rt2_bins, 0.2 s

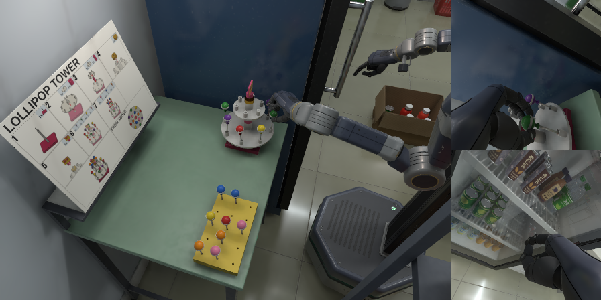R 261 -311 856, -2 -21 -98, 100 -7 0, 0, tips 33 78 95, 29 110 122, 6 40 64, -10 37 59, -22 38 55. L 507 151 937, 54 -2 -84, -49 81 -33, 17, tips 14 -32 124, 24 -63 125, 6 -63 125, -10 -43 56, -22 -42 51. Base. Camera 303 864 1652, 30 -55 -78, -89 -46 -1

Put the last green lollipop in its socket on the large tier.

0 128 128 128 128 128 128 255 128 128 128 128 128 128 128 128 128 128 128 128 128 128 128 128 128 125 128 128 128 250 129 129 128 128 128 128 128 128 128 128 128 128 128 128 128 128 128 128
